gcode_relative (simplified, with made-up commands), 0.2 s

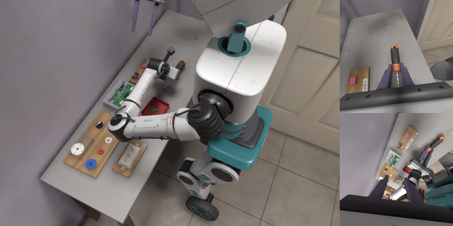R 460 -70 1098, -3 55 -83, -91 -36 -20, 56. L 348 -146 817, -3 -62 -79, -100 4 0, 26. Base. Camera -59 656 1887, 25 -47 -85, -88 -47 -1

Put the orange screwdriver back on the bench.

T2 G91 G1 X0.2 Y0.1 Z-10.3 A0.0 B0.0 C0.0 S0.1
